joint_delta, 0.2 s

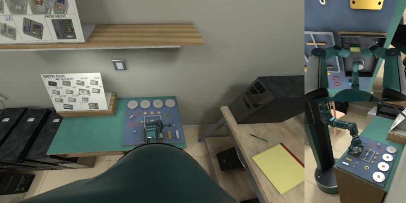R joints -8 -6 103 -19 -61 -149, 409 16 902, 0 0 -100, -95 32 0, 32, tips 0 -24 136, 21 12 136, -21 12 136. Torso joints 845. Base. Head 7 54. Camera 103 9 1730, 58 7 -81, 12 -99 0

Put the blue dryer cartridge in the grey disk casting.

R481501516491477513497t500502500i498499500m502499500 B500500500
